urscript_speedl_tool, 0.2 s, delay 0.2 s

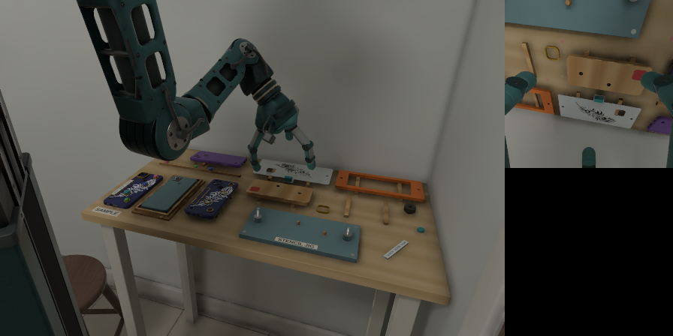R 77 343 742, 22 94 24, -73 0 69, 129, tips 0 -73 152, 63 36 153, -63 36 153. Base. Camera 483, 0 46 89, 100 0 0

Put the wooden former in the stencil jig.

speedl(in_tool([-0.001, 0.046, 0.070, -0.02, 0.00, -0.73]), a=5)
rq_move(40)
set_thumb([0.000, 0.029, -0.002])
set_index([-0.012, -0.005, 0.000])
set_middle([0.012, -0.005, 0.000])
set_base([0.000, 0.000, 0.00])
